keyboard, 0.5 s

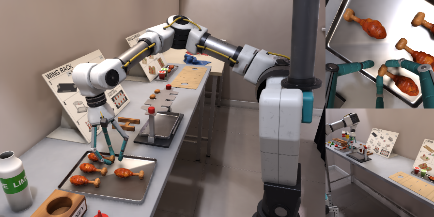R -165 528 724, 17 98 -3, -97 18 16, 28, tips 0 -20 199, 18 10 199, -18 10 199. Base. Camera 1399, 0 43 90, 100 0 0

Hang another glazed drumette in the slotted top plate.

> a14 r27 w2 x4 thumb 0 -1 0
